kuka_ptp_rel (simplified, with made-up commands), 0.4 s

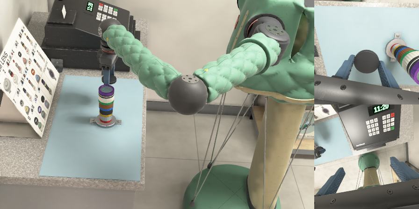R joints 126 38 -93 107 -58 99 -109, 637 -89 471, 0 0 -100, 0 -100 0, 110. L joints 102 58 -102 120 94 -85 -128, 664 266 128, 1 0 -100, 17 99 0, 56. Torso joints 724. Camera 501 1866 1214, -2 -80 -60, -100 -4 8

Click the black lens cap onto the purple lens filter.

R: PTP_REL {A1 -0.07, A2 0.03, A3 -0.04, A4 0.04, A5 -0.06, A6 -0.06, A7 -0.02}
L: PTP_REL {A1 3.20, A2 6.53, A3 2.71, A4 -1.43, A5 3.22, A6 -5.55, A7 -7.57}
L: GRIP(51.4)
SET_torso({t1 0.9})
